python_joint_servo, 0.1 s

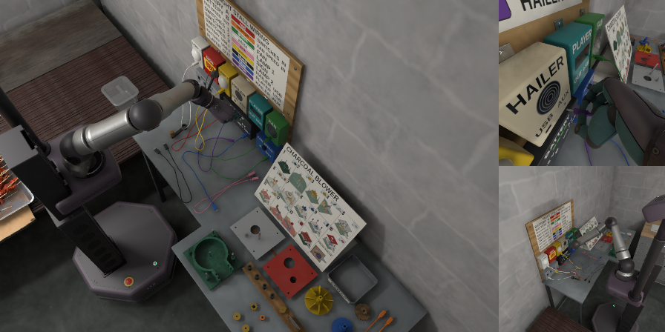R joints 40 54 53 98 71 -60 -20, 661 -123 194, 56 7 -83, 13 -99 0, 0, tips 16 36 106, 19 56 109, 7 45 63, -10 43 56, -22 42 51. Torso joints 754. Base. Camera 27 -1000 1634, 32 39 -87, 79 -61 1
arm.servo_j([0.704, 0.934, 0.917, 1.717, 1.235, -1.048, -0.343])
arm.gripper.move(0.000)
arm.move_thumb(0.016, 0.036, 0.106)
arm.move_index(0.019, 0.056, 0.109)
arm.move_middle(0.007, 0.045, 0.063)
arm.move_ring(-0.010, 0.043, 0.056)
arm.move_little(-0.022, 0.042, 0.051)
torso.move(0.754)
base.move(0.000, 0.000, 0.000)

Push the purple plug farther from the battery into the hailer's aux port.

arm.servo_j([0.656, 0.954, 0.908, 1.655, 1.306, -1.130, -0.339])
arm.move_thumb(0.020, 0.052, 0.097)
arm.move_index(0.022, 0.040, 0.098)
arm.move_ring(-0.011, 0.042, 0.056)
arm.move_little(-0.021, 0.042, 0.051)
